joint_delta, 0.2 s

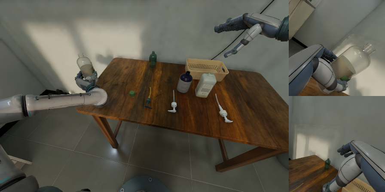R joints 152 71 53 91 -24 -55 14, 568 -250 338, 24 63 -74, 85 23 47, 93, tips 15 -10 122, 21 103 119, 4 105 123, -13 105 119, -28 102 98. L joints 125 58 38 117 -25 112 -12, 622 363 125, 99 13 -5, 13 -99 1, 64, tips 14 -7 123, 21 -86 123, 3 -86 124, -13 -87 120, -28 -84 106. Torso joints 587. Camera 129 6 492, 68 5 -73, 7 -100 0

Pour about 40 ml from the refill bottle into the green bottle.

R500500500499500500499500 L492488567498563452502485t503481499i500507501m500510499r500500500l500500500
